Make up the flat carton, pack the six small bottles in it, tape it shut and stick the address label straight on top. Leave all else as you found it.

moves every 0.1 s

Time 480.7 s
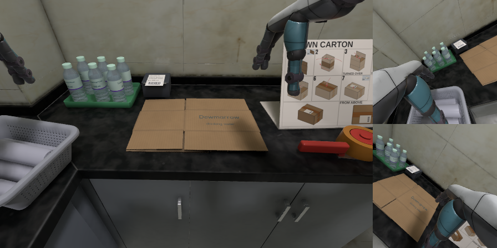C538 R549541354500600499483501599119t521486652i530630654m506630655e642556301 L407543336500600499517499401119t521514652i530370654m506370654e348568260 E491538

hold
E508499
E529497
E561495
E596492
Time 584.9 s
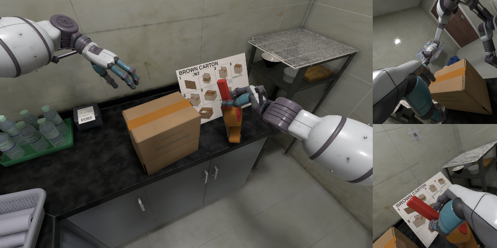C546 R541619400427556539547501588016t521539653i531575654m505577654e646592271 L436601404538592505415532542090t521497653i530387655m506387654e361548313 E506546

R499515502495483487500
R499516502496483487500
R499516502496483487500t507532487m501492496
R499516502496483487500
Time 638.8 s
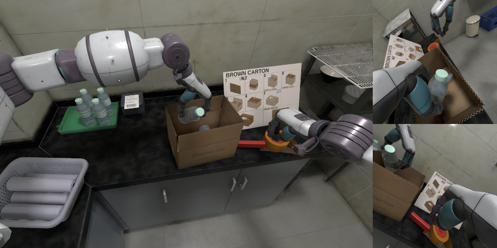C546 R578625360496596526484474595000t520552652i531565655m506565654e656580229 L502622383473596492408472475050t522478653i530408655m506409655e386560344 E520546

L487551495499500507500e503515499
L494551497e504518499
Ri500498499 L499550499e505519499
L500545501500500500500e505518498
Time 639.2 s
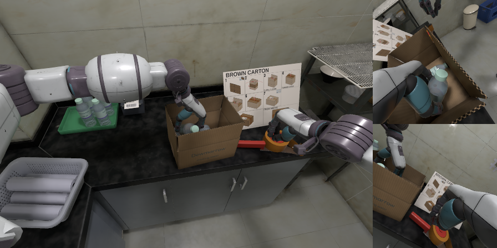C546 R578625359496596526484474595000t520552652i531565655m506565654e656580229 L498643382466594491410465475050t522478653i530408655m506409655e388566344 E520546

L500538500e505515498
Rt501502500 L500531499e504513498
L501526499e503511499
L500523500e503510499
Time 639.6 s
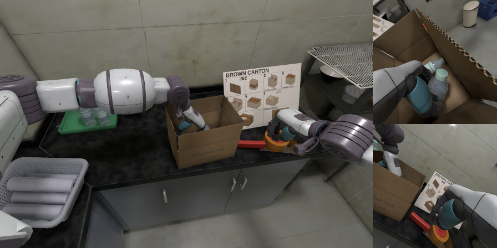C546 R578625360496596526484474595000t520552653i531566654m506565654e656580229 L499657382466594490410465475049t522478653i530409655m506409654e390572344 E520546

L499524500t498485498e503510499
Rt501502499 L499521501e502508498
L500513501
L500505501
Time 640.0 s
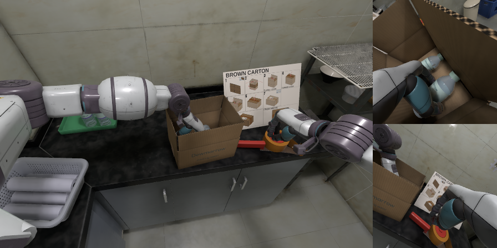C546 R578625360496596526484474595000t520552652i531566654m506565654e656580229 L498664382466594491410465475050t522479653i530409655m506409654e391575343 E520546

hold
hold
hold
L500501500t499488499i500507499m500503499
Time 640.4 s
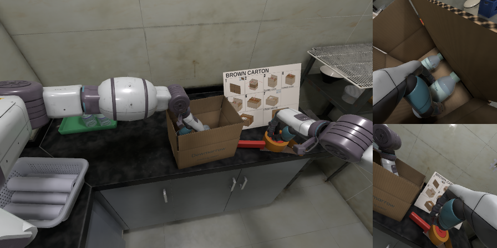C546 R578625360496596526484474595000t520552652i531566654m506565654e656580229 L498665382466594491410465475050t521479653i530409655m506409654e391575343 E520546

Lt500496500i500502500m500501500
Lt500501500i500499500m500499500
hold
Lt500501500
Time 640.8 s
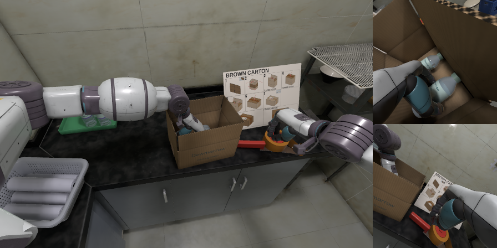C546 R578625360496596526484474595000t520552652i531566654m506565654e656580229 L498665382466594491410465475054t522481653i530406655m505407654e391576343 E520546

Lt500501500i500500499m500499500
Lt500503500i500497500m500497500
Lt500504500i500493500m500493500
Lt500503500i500493500
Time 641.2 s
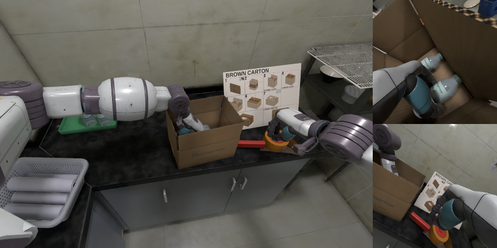C546 R578625360496596526484474595000t520552652i531566654m506565654e656580229 L498665382467594491410465475059t521483653i530404655m505404654e391576343 E520546

Lt500501500i500497500
Lt500499500
hold
hold
L500491500
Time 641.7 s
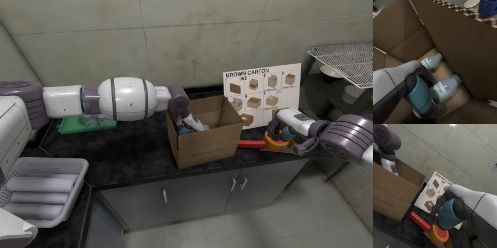C546 R578625360496596526484474595000t520552652i531566654m506565654e656580229 L498665382467594491410465475063t521484653i530400655m505401654e391576343 E520546

L500479500
L500463501
L501452500
L503444501500500498500e492477503
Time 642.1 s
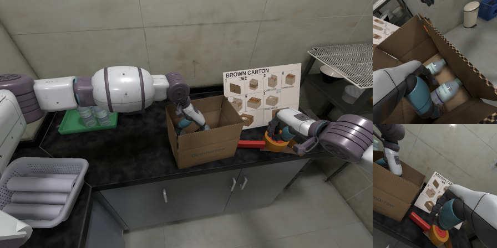C546 R578625360496596526484474595000t520552652i531566654m506565654e656580229 L499650382467594491409466475063t521484653i530400655m505401654e389571343 E520546

L506443501501500496500e492476502
L508443502501500494500
L510442503501500493500
L510444504501500492500
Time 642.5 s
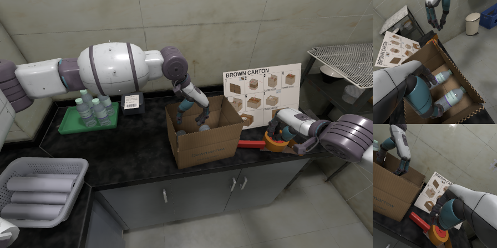C546 R578625360496596526484474595000t520552652i531566654m506565654e656580229 L502627383475597493407474475063t521484653i530400655m505401654e385562344 E520546

L508447504502499492500e493484499
L498455506502495492500e485484494
L485466507501491492500
L470479509500487492500
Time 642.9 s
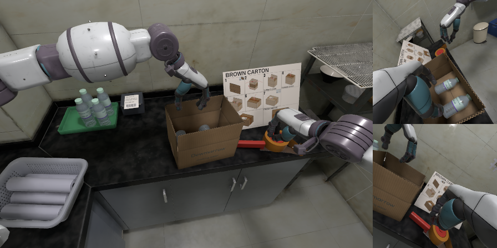C546 R578625359496596526484474595000t520552652i531566654m506565654e655580229 L502611385485599494406484468063t521484653i530400655m505401654e379556341 E520546

L460486512500484492500
L454492512500482492500
L454493512500481491500
L455495511500482491500
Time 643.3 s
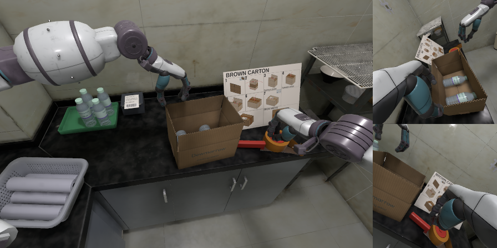C546 R578625359496596526484474595000t520552652i531566654m506565654e656580229 L486606390498600493415495447063t521484653i530400655m505401654e364554328 E520546

L456497510500482492500e464489463
L455501510500482492500
L455503510500481492500
L454508509500482492500
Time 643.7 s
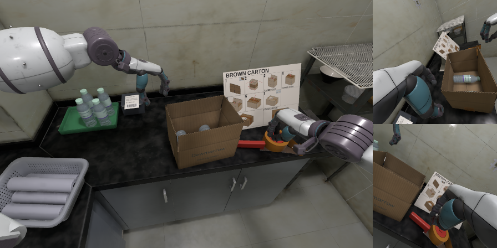C546 R578626360496596526484474595000t520552652i531566654m506565654e656580229 L466607395513599494434504425063t521484653i530400655m505401654e350551314 E520546

L455507508500482492500
L455507508500482492500
L455508507500482492500
L455508507500482492500
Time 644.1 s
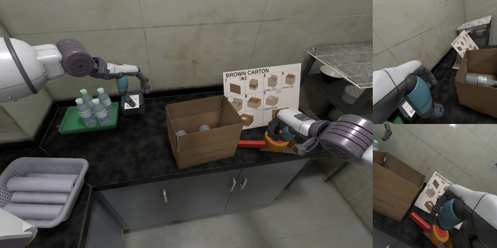C546 R578625360496596526484474595000t520552652i531566654m506565654e656580229 L449610398525597499455511411063t521484653i530400655m505401654e341547300 E520546

L455508507500481492500
L455508506500481492500
L455508506501482492500
L455507506501482492500
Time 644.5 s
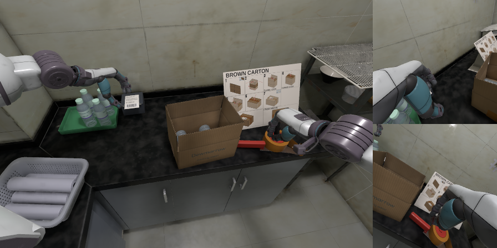C546 R578625360496596526484474595000t520552652i531566654m506565654e656580229 L431613401535593507481515403063t521484653i530400655m505401654e335541287 E520546

Ri499497500 L456508505500482492500e491490476
L456507504500481492500e491493475
Ri499497499 L455508504500481493500
L455507505501482493500
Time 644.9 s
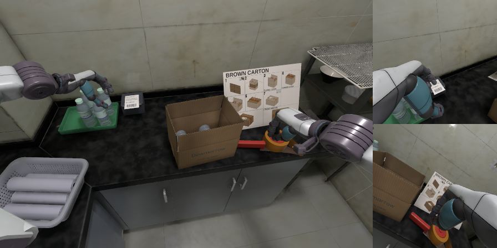C546 R578625360496596526484473595000t520551652i530565655m506565654e656580229 L413615403542589517508515402063t521484653i530400655m505401654e331538278 E520546

L455509504500482492500
L455508504500481492500
L456507503500481492500
L456508502500482492500
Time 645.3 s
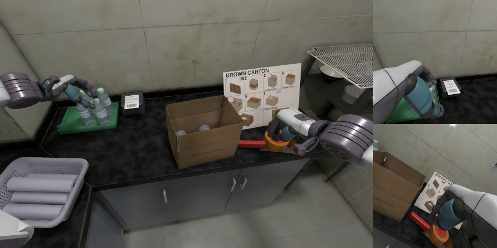C546 R578625360496596526484474595000t520551652i530565655m506565654e656580229 L396618405546584529534513407063t521484653i530400655m505401654e329536270 E520546

L456508502500482492500
L455508502500481493500
L456509501500481493500
L456512501500481492500e497508487
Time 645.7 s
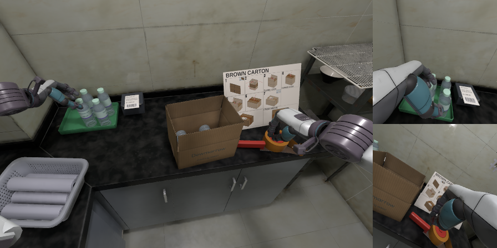C546 R578625360496596526484474595000t520551652i530565655m506565654e656580229 L380621406546580539555509417063t521484653i530400655m505401654e328537265 E520546

L456517502500482492500e498512491
L459526502500482493500e499512497
L463533503500483494500e501512506
L478538509500487495500e503514516
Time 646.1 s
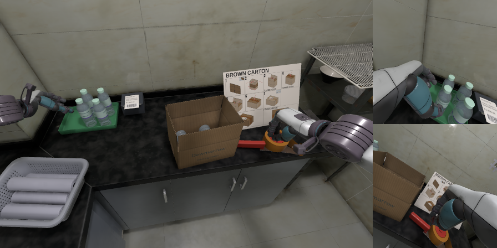C546 R578625360496596526484474595000t520551652i530565655m506565654e656580229 L363630407544575550574502433063t521484653i530400655m505401654e328541263 E520546

L493538515500492497500e506513528
L505531517500496499500
L508521514
Ri500498499 L506511508
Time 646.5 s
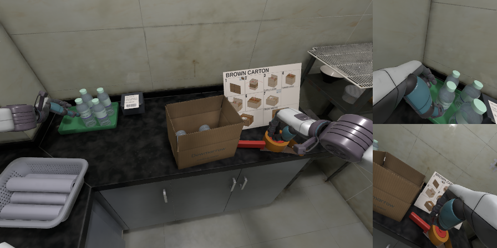C546 R578625360496596526484474595000t520551652i530565655m506565654e656580229 L363643413542573553579499438063t521484653i530400655m505401654e330545273 E520546

hold
hold
hold
hold
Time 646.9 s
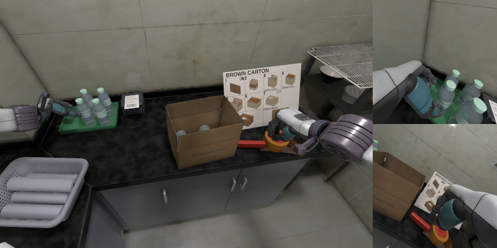C546 R578625360496596526484474595000t520551652i530566654m506565654e656580229 L363643413542573553579500439063t521484653i530400655m505401654e330545275 E520546

L505509507t500503500i500497500m500496500
L510518512t500506500i500494500m500494500
L515524517
L514524517i500497500
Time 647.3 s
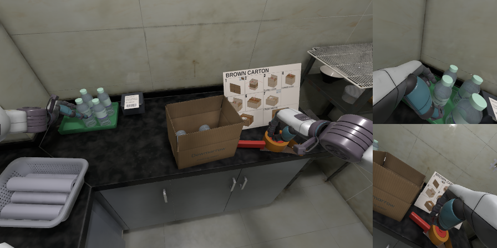C546 R578625360496596526484474595000t520551652i530566654m506565654e656580229 L367650418542573553579500438073t521489653i530395655m505395654e333546282 E520546

L511518514
Rt501502499 L506512508
L503504503
Ri500498500 L501501500
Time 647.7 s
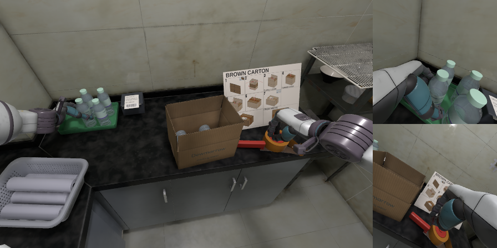C546 R578625360496596526484474595000t520551652i530565654m506565654e656580229 L369654421542573553579500438074t521489653i530395655m505395654e336547290 E520546

hold
hold
hold
Lt500496500i500503500m500503500
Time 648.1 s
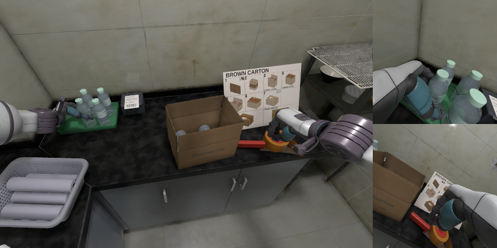C546 R578625360496596526484474595000t520551652i530565655m506565654e656580229 L369654421542573553579500438074t521489653i530395655m505395654e336547290 E520546

Lt500494500i500505500m500505500
Rt501502500
Lt500496500i500505500m500505500
Ri500498499 Lt500496500i500505500m500505500
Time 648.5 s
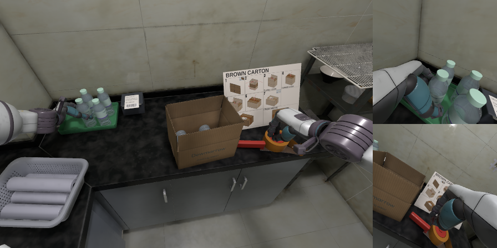C546 R578625360496596526484474595000t520551652i530565655m506565654e656580229 L369654421542573553579500438064t521484653i530400655m505400654e336547290 E520546

Li500505500m500505500
Lt500496500i500505500m500505500
Lt500496500i500505500m500505500
Lt500496500i500501500m500505500
Lt500496500i500499500m500505500
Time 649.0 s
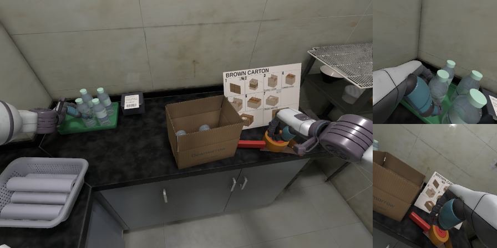C546 R578625360496596526484474595000t520551652i531565655m506565654e656580229 L369654421542573553579500439053t522479653i530406655m505407654e336547290 E520546

Lt500499500i500502500m501500500
Lt500494499i500507499m500501499
Lt500488498i500510499m500503499
Lt501486498m500505499
Lt501486498i500510499m500506499
Lt501486498i500511498
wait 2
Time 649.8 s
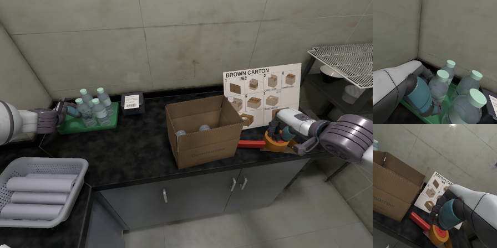C546 R578625360496596526484474595000t520551652i531565655m506565654e656580229 L369654421542573553579500438049t521478653i530408655m505409654e336547290 E520546

L500491500
L500480500
L501462499
L502449497500501500500
